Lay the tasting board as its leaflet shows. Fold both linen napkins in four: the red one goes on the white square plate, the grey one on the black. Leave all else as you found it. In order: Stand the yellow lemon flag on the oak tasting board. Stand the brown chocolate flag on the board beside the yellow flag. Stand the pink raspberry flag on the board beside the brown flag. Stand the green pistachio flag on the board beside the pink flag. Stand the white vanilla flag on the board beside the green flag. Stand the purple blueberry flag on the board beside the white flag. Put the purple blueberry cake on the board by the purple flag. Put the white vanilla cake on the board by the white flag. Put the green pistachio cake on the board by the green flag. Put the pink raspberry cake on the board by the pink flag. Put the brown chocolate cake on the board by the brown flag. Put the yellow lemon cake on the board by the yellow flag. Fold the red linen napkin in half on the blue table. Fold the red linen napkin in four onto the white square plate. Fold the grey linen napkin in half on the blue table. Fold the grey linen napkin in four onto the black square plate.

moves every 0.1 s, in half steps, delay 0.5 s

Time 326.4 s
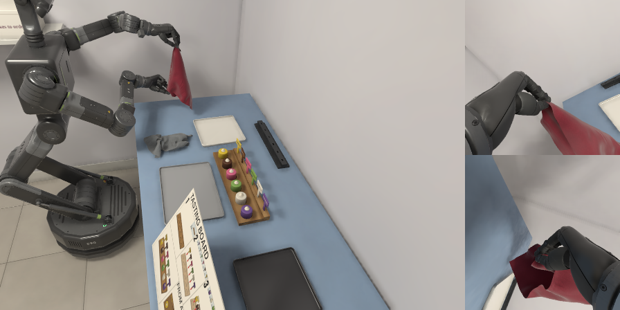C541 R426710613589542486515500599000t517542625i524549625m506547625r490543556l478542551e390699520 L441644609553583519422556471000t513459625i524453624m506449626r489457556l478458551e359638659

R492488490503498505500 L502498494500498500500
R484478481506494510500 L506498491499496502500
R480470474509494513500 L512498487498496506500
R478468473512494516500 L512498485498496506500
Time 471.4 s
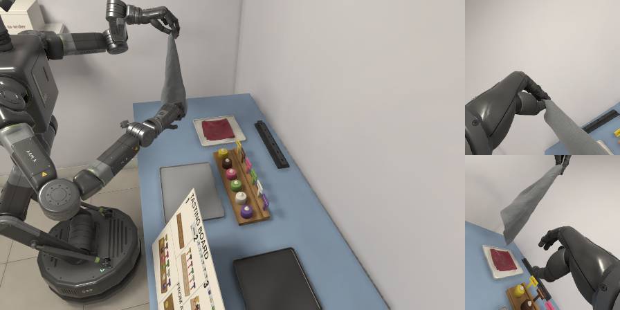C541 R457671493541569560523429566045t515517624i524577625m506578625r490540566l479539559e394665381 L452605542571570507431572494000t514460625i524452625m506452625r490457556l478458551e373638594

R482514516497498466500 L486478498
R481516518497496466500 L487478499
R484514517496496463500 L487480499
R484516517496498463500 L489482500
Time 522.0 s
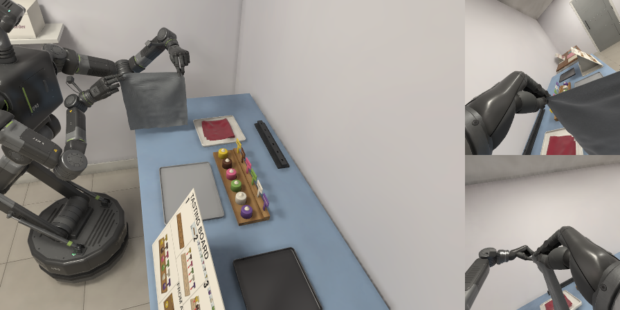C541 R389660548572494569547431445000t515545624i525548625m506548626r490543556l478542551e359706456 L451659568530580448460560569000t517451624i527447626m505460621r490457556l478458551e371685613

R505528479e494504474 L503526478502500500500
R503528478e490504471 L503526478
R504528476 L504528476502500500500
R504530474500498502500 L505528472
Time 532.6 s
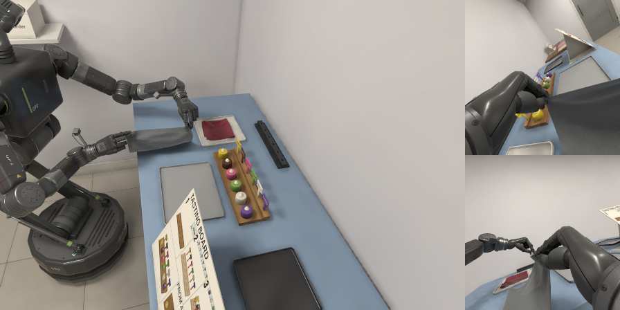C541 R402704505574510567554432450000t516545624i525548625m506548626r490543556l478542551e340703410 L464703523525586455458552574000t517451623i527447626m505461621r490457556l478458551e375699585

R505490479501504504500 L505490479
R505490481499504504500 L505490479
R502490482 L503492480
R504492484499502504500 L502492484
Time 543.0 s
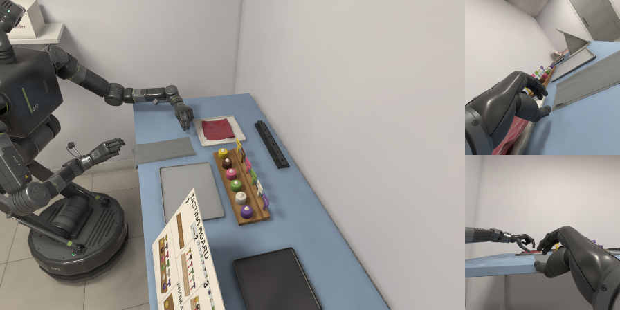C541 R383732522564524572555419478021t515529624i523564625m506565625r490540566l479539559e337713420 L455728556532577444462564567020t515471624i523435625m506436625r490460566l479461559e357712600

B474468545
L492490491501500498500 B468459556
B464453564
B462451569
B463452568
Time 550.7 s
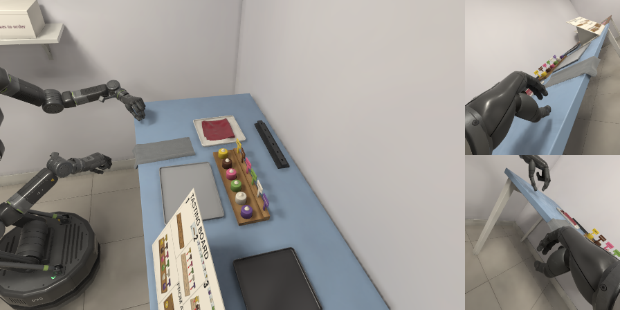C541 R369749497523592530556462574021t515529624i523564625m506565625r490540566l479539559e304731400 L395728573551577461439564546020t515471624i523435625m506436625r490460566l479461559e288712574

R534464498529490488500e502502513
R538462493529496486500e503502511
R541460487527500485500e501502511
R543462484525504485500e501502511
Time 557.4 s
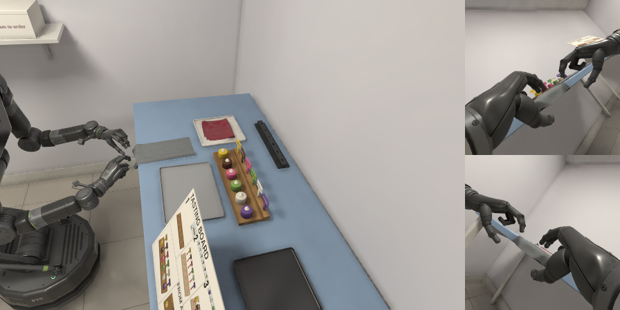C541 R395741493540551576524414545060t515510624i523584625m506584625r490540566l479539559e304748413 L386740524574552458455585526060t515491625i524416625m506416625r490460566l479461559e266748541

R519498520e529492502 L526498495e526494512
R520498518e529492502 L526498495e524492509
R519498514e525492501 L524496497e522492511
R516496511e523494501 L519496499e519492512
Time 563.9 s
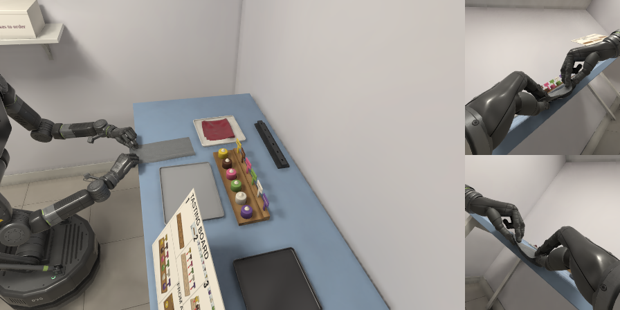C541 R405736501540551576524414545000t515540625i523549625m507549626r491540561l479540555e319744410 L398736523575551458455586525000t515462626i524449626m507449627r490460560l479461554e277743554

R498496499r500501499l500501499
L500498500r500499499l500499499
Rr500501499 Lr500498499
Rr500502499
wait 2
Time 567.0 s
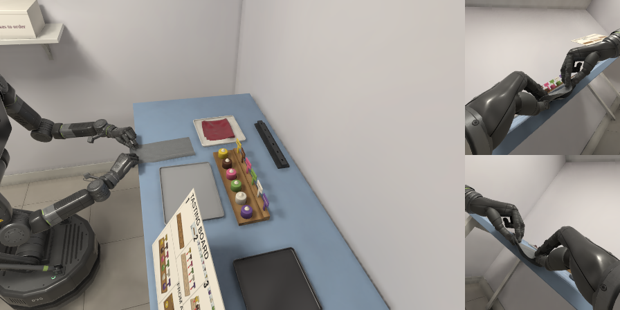C541 R405736501540551576524414545000t515540625i523549625m507549626r490543556l478542551e319744409 L398736524575551458455586525000t515462626i525449626m506449627r490457556l478458551e277743554

R501468498 L499468502497500503500
R502464499501500504500 L499464502496500505500
R502462499498500506500 L500464500496500505500
R504462499498500508500 L503458503498500506500
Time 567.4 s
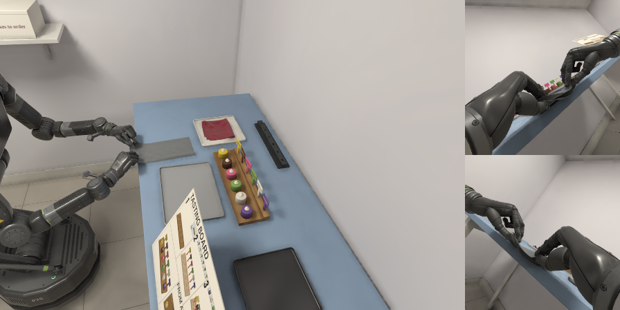C541 R405733501540552576525415546000t515540625i523549625m507549626r490543556l478542551e321743407 L398733524574552457454585524000t515462626i525449626m506449627r490457556l478458551e277742557

R504460499499500510500 L503460503497500510500
R504458499499500510500 L503456503495500509500
R504454499499500510500 L503458503495500511500
R506456500498500512500 L505456504495500511500
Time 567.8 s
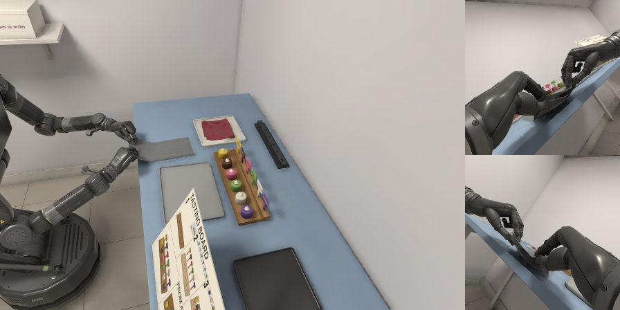C541 R405727501538554576528416546000t515540625i523549625m507549626r490543556l478542551e325740404 L399727524572553456452584523000t515462626i525449626m506449627r490457556l478458551e279739563

R508454502498500512500 L508454502495500511500
R508452502498500514500 L508452502494500513500
R508452500498500514500 L505452504494500513500
R508450500498500512500 L506450502495500511500
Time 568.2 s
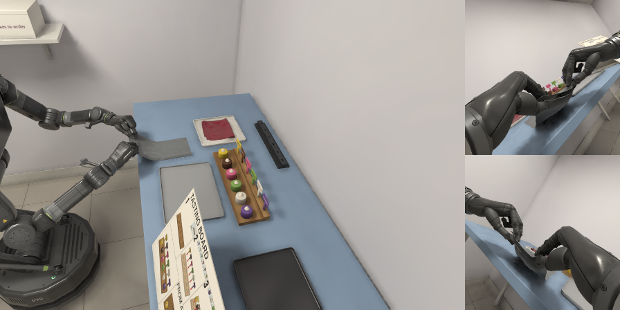C541 R406719501534557575534418547000t515540625i523549625m507549626r490543556l478542551e330738403 L399719525569556455447582521000t515462626i525449626m506449627r490457556l478458551e282735568

R508452502498500512500 L508450502495500511500
R508452502498500514500 L508450502494500513500
R508450502500500515500 L508450502494500513500
R506450502498500514500 L506450502494500513500
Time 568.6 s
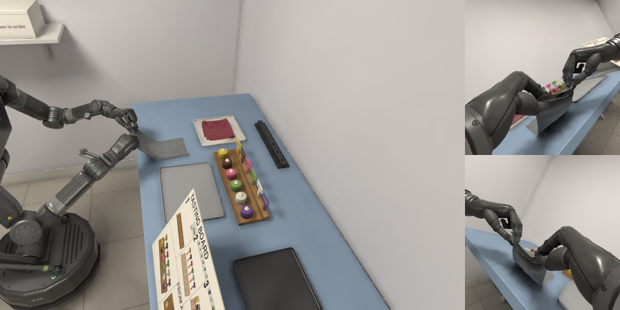C541 R408711501529561574541422548000t515540625i523549625m507549626r490543556l478542551e335736407 L401711525564560453440578518000t515462626i525449626m506449627r490457556l478458551e287733569

R506450502498498512500 L506450502494500513500
R504450501498500512500 L506450502495500511500
R504450501498500512500 L504450501495500511500
R502450501498500512500 L502452501495500511500
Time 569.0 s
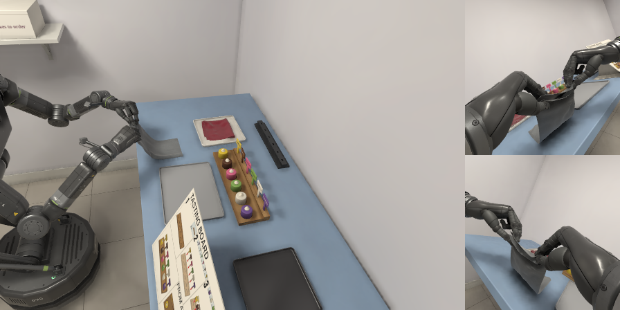C541 R410701502522564573548427549000t515541625i523549625m507549626r490543556l478542551e342732410 L403701526559563450433573514000t515462626i525449626m506449627r490457556l478458551e294729569

R502452501499500510500 L502452501495500509500
R502454501499500510500 L502454501495500509500
R500454500499500510500 L500452500495500509500
R500454500499500510500 L498454499495500509500
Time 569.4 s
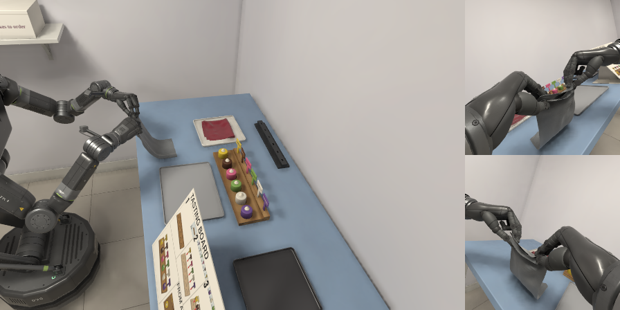C541 R411691502516567573555433549000t515541625i523549625m507549627r490543556l478542551e348726413 L404691526553566447427568511000t515462626i525449626m506449627r490457556l478458551e302724570

R498456499499500510500 L498456501497500510500
R498458499499500510500 L498458501498500508500
R498458499500500508500 L498458499496502507500
R499460498498500508500 L498460499496502507500
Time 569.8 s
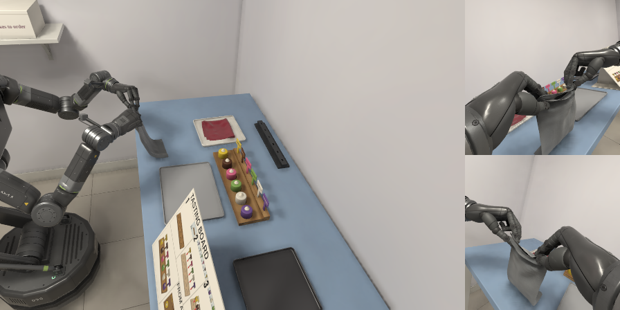C541 R412682503511568572560438550000t515541625i523549625m507549627r490543556l478542551e355720416 L405682526548568445422562509000t514462626i525449626m506450627r490457556l478458551e308718571

R499462498498500508500 L498462499496500507500
R496464499500500508500 L496462499496500507500
R496466499500500508500 L496466499498500508500
R496466499500500506500 L496466499498500508500
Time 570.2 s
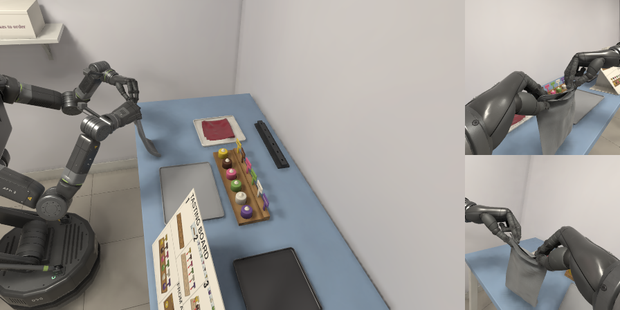C541 R412673503505569572565443550000t515541625i523549625m507549627r490543556l478542551e360713418 L405673526544569443419557507000t514462626i525449626m506450627r490457556l478458551e313711572

R498470499498500506500 L496470499498500506500
R498472499498500506500 L496472499496500505500
R496476499499500504500 L498478499
R496484499 L498484499499500502500
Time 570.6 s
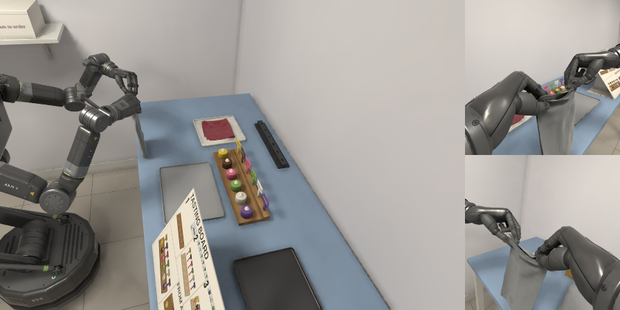C541 R412666503501570571568447551000t515541625i523549625m507549627r490543556l478542551e364707420 L405666526540570440416553506000t514462626i525449626m506450627r490457556l478458551e317705573

R498494499499500502500
hold
hold
hold
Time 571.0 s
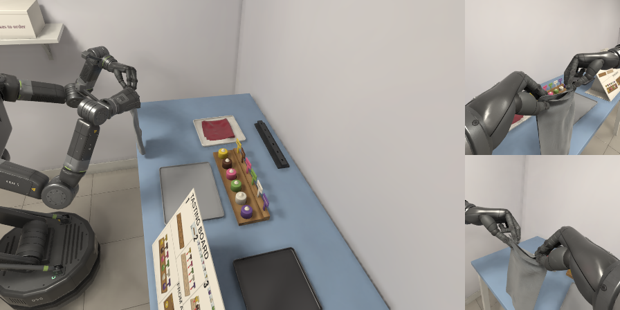C541 R412660503498571570570451551000t515541625i523550625m507549627r490543556l478542551e366702421 L404660526536570439413549505000t514462626i525449626m506450627r490457556l478458551e320700573

hold
L496496499
hold
L496496499
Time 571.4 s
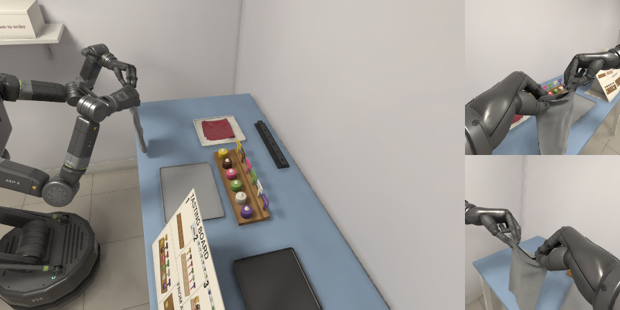C541 R411659503497571570571452552000t515541625i523550625m507549627r490543556l478542551e367700422 L404659526536571439413548505000t514462626i525449626m506450627r490457556l478458551e321699573

hold
hold
hold
hold
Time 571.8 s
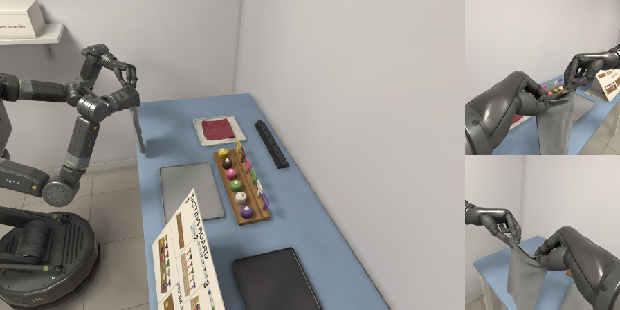C541 R411659503497571570571452552000t515541625i523549625m507549627r490543556l478542551e367700422 L404659526536571439413549505000t514462626i525449626m506450627r490457556l478458551e321699573

hold
hold
hold
hold
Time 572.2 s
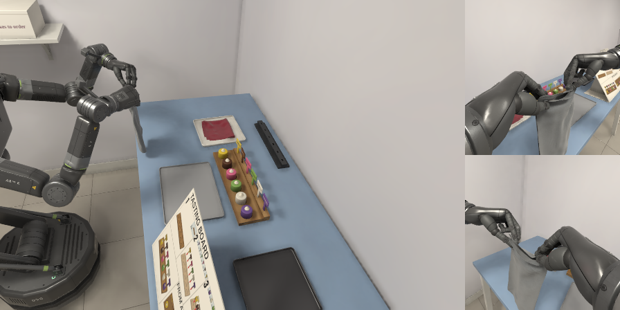C541 R411659503497571570571452552000t515541625i523550625m507549627r490543556l478542551e367700422 L404658526536571439413549505000t514462626i525449626m506450627r490457556l478458551e321699573

hold
hold
hold
hold
hold
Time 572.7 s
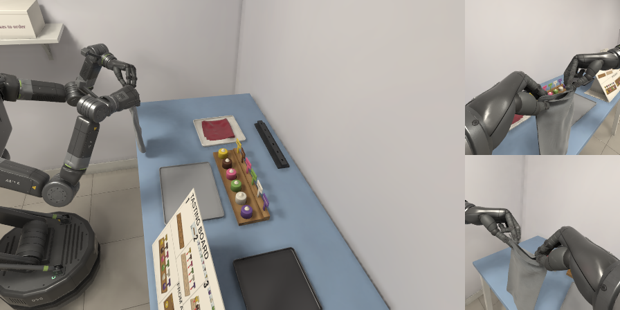C541 R411659503497571570571452552000t515541625i523550625m507549627r490543556l478542551e367700422 L404658526536571439413549505000t514462626i525449626m506450627r490457556l478458551e321699573

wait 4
R497496497 L496496499
R497486497e499488498 L496486499e498488499
R494468498502500499500e495470494 L494470498e494470500
R494452498e492452493 L494452498e492452500
R494444498e493442494 L494444498e492444498
R498444499e495440496 L498444499e495444496
R501452498e495446496 L500452500e493450494
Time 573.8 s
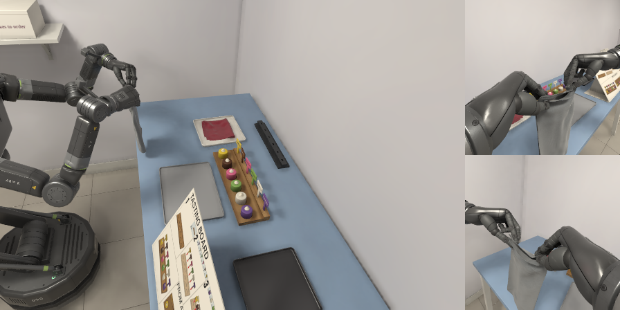C541 R411658502497571570571452552000t515541625i523550625m507549627r490543556l478542551e367700422 L404658526536571439413549505000t514462626i525449626m506450627r490457556l478458551e321699573

R501460498e492452498 L500458500e491456495
R498458499e492452498 L500458500e491454495
R498458499e492452498 L498456499e493454496
R498458499e492452498 L498458499e493456496
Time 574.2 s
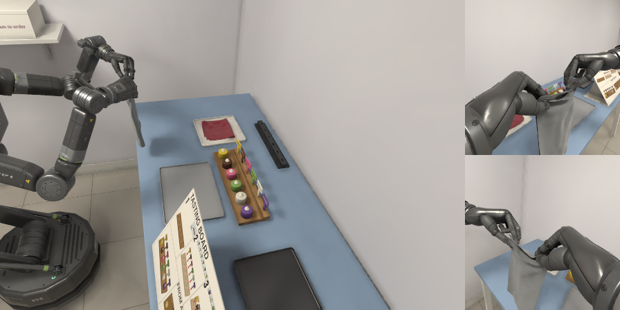C541 R411648502497570571571451551000t515541625i523549625m507549627r490543556l478542551e366692420 L403648526536570439413549505000t514462626i525449626m506450627r490457556l478458551e320690573

R500456500e494450498 L498458499e493454496
R500460500e492452498 L500462500e492456498
R501474498e493464496 L500472500e490466497
R498490499499500502500
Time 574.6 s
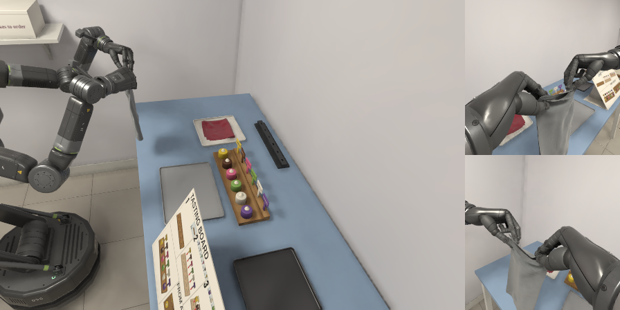C541 R411639502497570571571451551000t515541625i523549625m507549627r490543556l478542551e365681420 L404639526536571439413549505000t514462626i525449626m506450627r490457556l478458551e318679572

R498498499
hold
hold
hold
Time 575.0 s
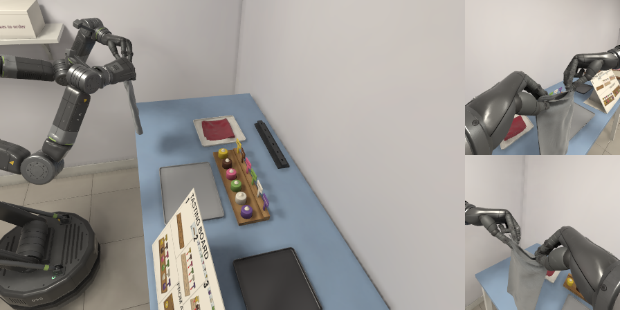C541 R411631503497570571571451551000t515541625i523549625m507549627r490543556l478542551e363671419 L404631526536571439413549505000t514462626i525449626m506450627r490457556l478458551e317670571

L496496499
hold
R494496498 L494498498
R487496496 L487498496498500501500
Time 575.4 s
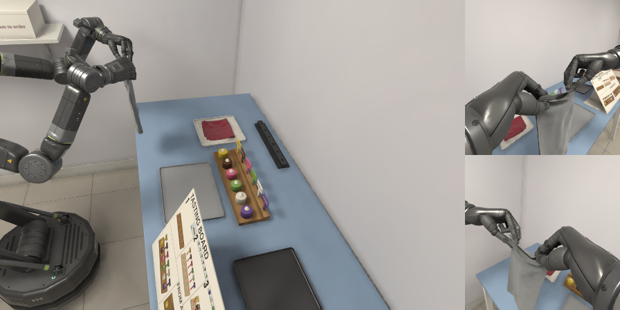C541 R412631503496571571571452551000t515541625i523550625m507549627r490543556l478542551e362669418 L404631526536571439413548505000t514462626i525449626m506450627r490457556l478458551e316668571

R480496492502498501500 L479498494
R474494490 L473498492498502501500
R470494489502498501500 L471500491498502499500
R467494490503498503500 L469500493496502499500
R467496490 L467500492496502501500
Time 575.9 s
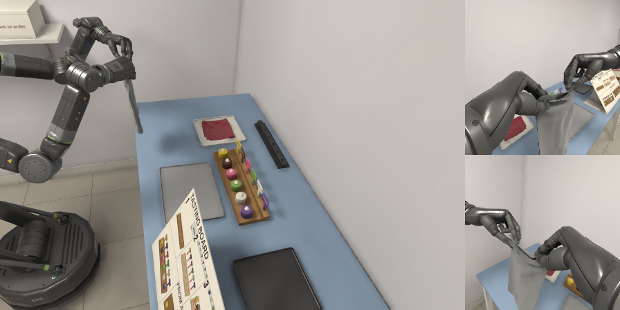C541 R411631502496571571571452551000t515541625i523549625m507549627r490543556l478542551e362669418 L404631526536571439413548505000t514462626i525449626m506450627r490457556l478458551e316668571

R466494490503498503500 L466500490496504501500
R464494487 L464500489496504501500
R462494487504496501500 L464500489
R464494487 L466500490498502501500
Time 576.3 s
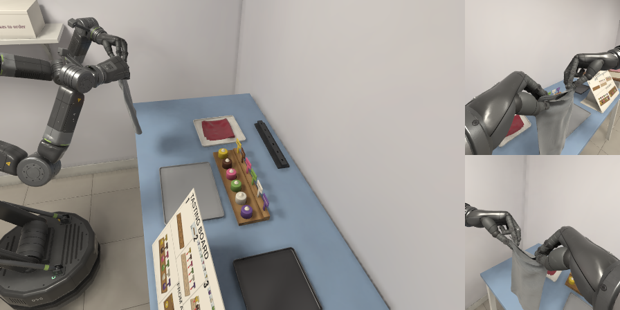C541 R406630501495570572571452552000t515541625i523549625m507549627r490543556l478542551e362671417 L399631524535569437413548505000t514462626i525449626m506450627r490457556l478458551e314670572

R466496490503498503500 L467500490496502501500
R467494490501498502500 L467500490
R469494491501498502500 L469500491498502501500
R474496490502498501500 L473500492498504501500
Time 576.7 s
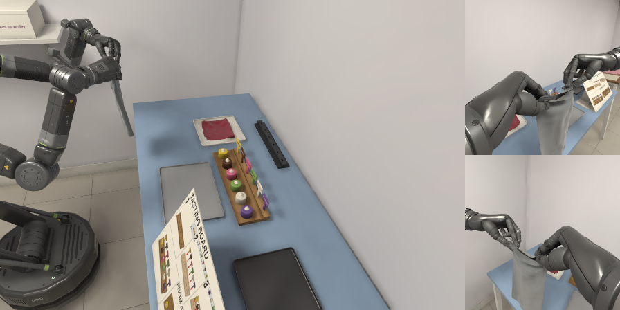C541 R399630499493568573571452551000t515541625i523549625m507549627r490543556l478542551e360674414 L392632522534567434413548505000t514462626i525449626m506450627r490457556l478458551e311674574

R478498491502498501500 L477500493
R483496493502498501500 L483500495498502499500
hold
hold
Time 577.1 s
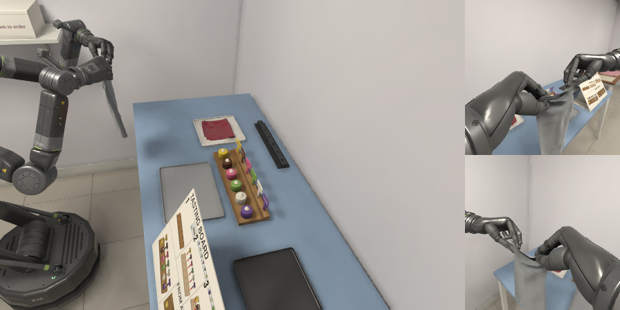C541 R392629497491567574571452552000t515541625i523549625m507549627r490543556l478542551e359676412 L385632520533566432412548504000t514462626i525449626m506450627r490457556l478458551e308677575

hold
hold
hold
hold
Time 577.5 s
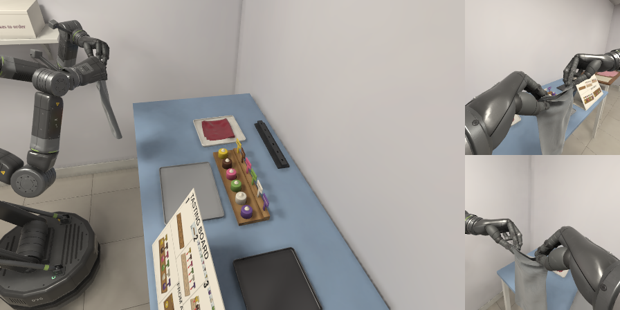C541 R388629495490565575571451552000t515541625i523549625m507549627r490543556l478542551e358677411 L381633519532565431412548505000t514462626i525449626m506450627r490457556l478458551e306678575

R496498499
hold
hold
hold
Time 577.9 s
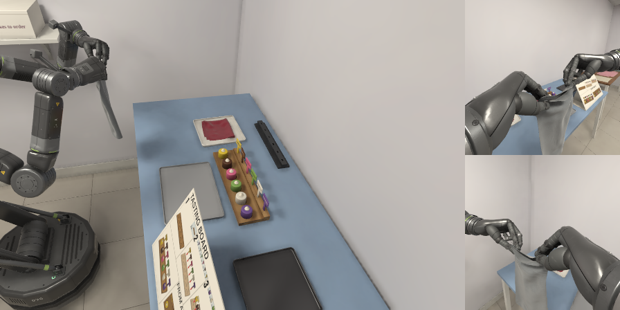C541 R389629495490566575571452552000t515541625i523549625m507549627r490543556l478542551e358677411 L381633519531565431412548505000t514462626i525449626m506450627r490457556l478458551e306678575

hold
hold
hold
hold
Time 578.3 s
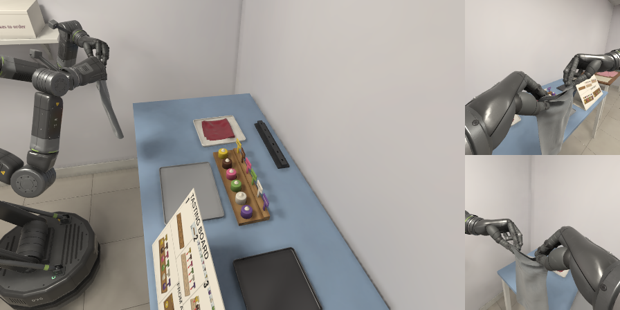C541 R388629495490565575571451552000t515541625i523549625m507549627r490543556l478542551e358677411 L381633519531565431412548505000t514462626i525449626m506450627r490457556l478458551e306678575

hold
hold
hold
hold
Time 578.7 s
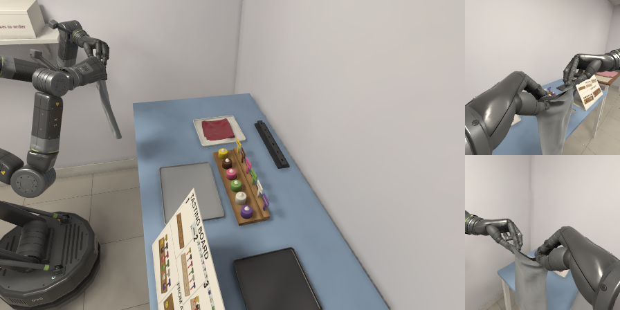C541 R388629495490565575571452552000t515541625i523549625m507549627r490543556l478542551e358677411 L381633519531565431412548505000t514462626i525449626m506450627r490457556l478458551e306678575

R498496499e502488478
Re505472449
Re507458429
Re505452428
Re503450434
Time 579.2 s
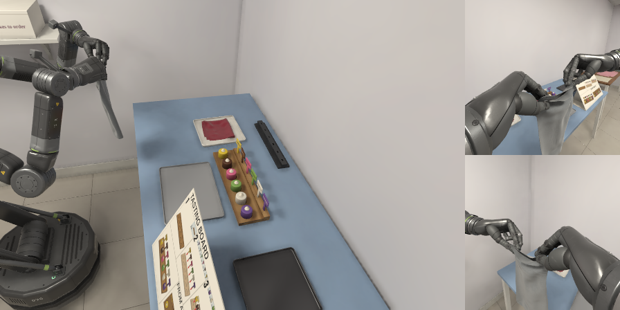C541 R388629495490565575571452552000t515541625i523549625m507549627r490543556l478542551e358677411 L381633519531565431412548505000t514462626i525449626m506450627r490457556l478458551e306678575

Re500446437
Re498444443
Re496446451
hold
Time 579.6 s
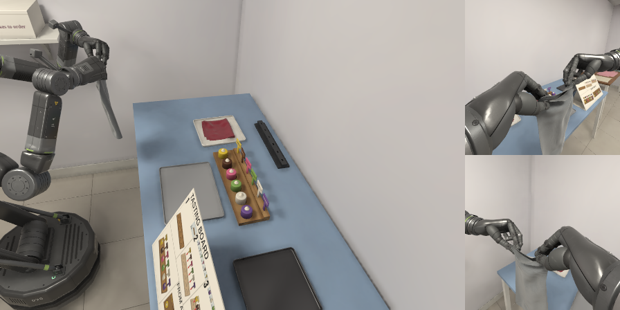C541 R388629495490566575570452552000t515541625i523549625m507549627r490543556l478542551e359672402 L381633519531565431412548505000t514462626i525449626m506450627r490457556l478458551e306678575

hold
hold
hold
hold
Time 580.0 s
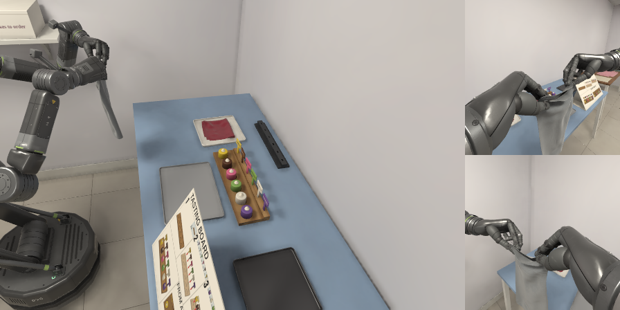C541 R388629495490566575571452552000t515541625i523549625m507549627r490543556l478542551e359661390 L381633519531565431412548505000t514462626i525449626m506450627r490457556l478458551e306678575

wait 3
B504497500
B509492500
B516486500
B523480500
B529474499
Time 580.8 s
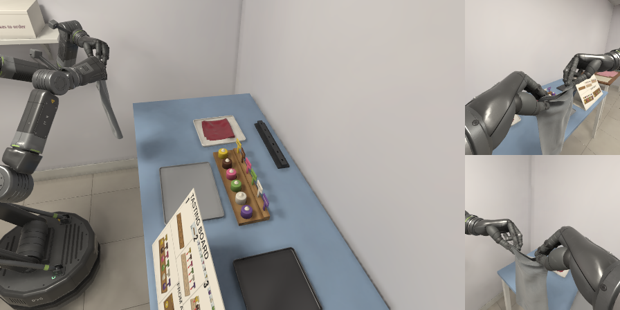C541 R388629495490565575571451552000t515541625i523549625m507549627r490543556l478542551e359657386 L381633519531565431412548505000t514462626i525449626m506450627r490457556l478458551e306678575

L506500495 B535469499
B540465499
B544461499
B547458499
